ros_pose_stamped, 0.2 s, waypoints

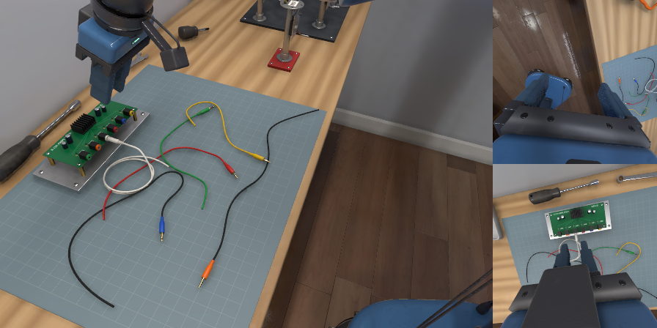R 566 -606 157, 25 -30 -92, -77 -64 0, 24. L 526 -38 263, 14 -9 -99, 19 -97 12, 94. Camera 625 -123 477, -37 -58 -73, -87 50 5
right_pose: {position: {x: 0.5663, y: -0.6062, z: 0.1573}, orientation: {x: 0.887, y: -0.418, z: 0.178, w: 0.084}}
right_gripper: {position: 0.0239}
left_pose: {position: {x: 0.5263, y: -0.0380, z: 0.2626}, orientation: {x: 0.991, y: 0.099, z: 0.067, w: 0.054}}
left_gripper: {position: 0.0940}

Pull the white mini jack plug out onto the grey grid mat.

right_pose: {position: {x: 0.5661, y: -0.6061, z: 0.1578}, orientation: {x: 0.886, y: -0.420, z: 0.180, w: 0.084}}
left_pose: {position: {x: 0.5260, y: -0.0378, z: 0.2628}, orientation: {x: 0.991, y: 0.099, z: 0.067, w: 0.054}}
